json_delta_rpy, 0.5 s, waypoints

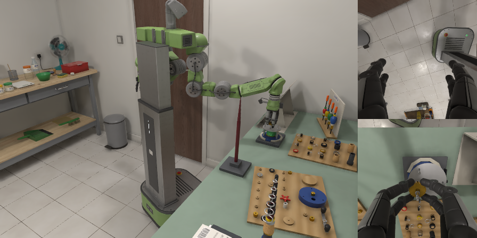R 356 -566 131, 0 0 -100, 93 37 0, 10, tips 19 -13 146, 18 14 146, -18 16 146, -18 -15 146. L 37 471 124, 0 0 -100, 0 -100 0, 126, tips 18 74 147, 18 -74 147, -18 -74 147, -18 74 147. Base. Camera -914 -1430 820, 52 75 -41, 82 -58 -3

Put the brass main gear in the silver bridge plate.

{"right": {"position": {"x": -0.2, "y": 0.5, "z": -28.9}, "rotation": {"roll": -0.1, "pitch": 0.0, "yaw": 0.0}, "grip": 0.05, "thumb": {"thumb_x": 0.0, "thumb_y": 1.0, "thumb_z": 0.0}, "index": {"index_x": 0.0, "index_y": -1.0, "index_z": 0.5}, "middle": {"middle_x": 0.0, "middle_y": -0.9, "middle_z": 0.1}, "ring": {"ring_x": 0.0, "ring_y": 1.1, "ring_z": 0.0}}, "left": {"position": {"x": 0.2, "y": -0.1, "z": 0.1}}}
